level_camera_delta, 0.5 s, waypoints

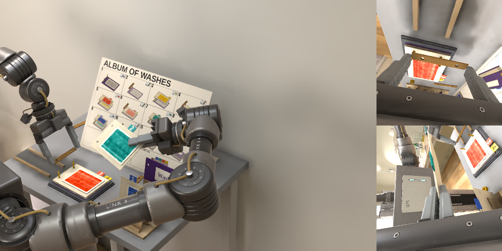R -161 920 1332, -94 32 15, 35 86 36, 4. L -398 1066 1502, 35 90 -26, 59 0 80, 95. Camera 1136, -1 54 84, 100 2 0

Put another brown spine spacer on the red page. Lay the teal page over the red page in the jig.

R438505496461514543496 L504507465499501500497
